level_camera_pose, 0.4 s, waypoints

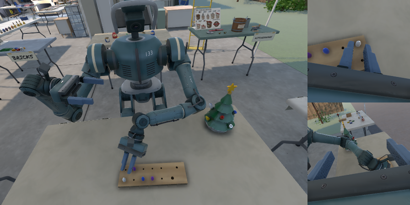R -218 289 405, 99 14 -1, -1 -3 -100, 110. L -137 589 263, -31 69 -65, -91 -3 40, 22. Base. Camera 659, -3 66 75, 100 4 0
R446572351599514499499497400110 L466647316469569435409497540022 B500500500

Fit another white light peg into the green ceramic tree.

R445572351 L463656310469569435409497540022
